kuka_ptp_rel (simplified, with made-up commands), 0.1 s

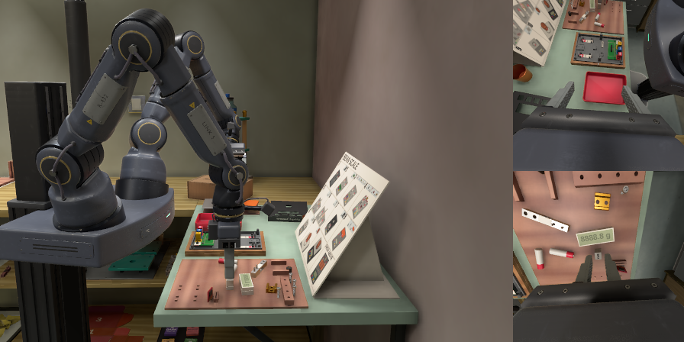R joints 1 42 4 114 -45 33 29, 414 -176 46, 0 0 -100, 24 -97 0, 23. L joints 29 16 -25 118 31 66 -151, 296 316 159, 14 -69 -71, -98 -20 0, 90. Torso joints 569. Base. Camera 617 -1023 443, -16 97 -19, 99 17 1

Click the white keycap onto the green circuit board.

R: PTP_REL {A1 -0.22, A2 1.14, A3 -0.69, A4 -0.40, A5 -0.37, A6 -0.79, A7 0.87}
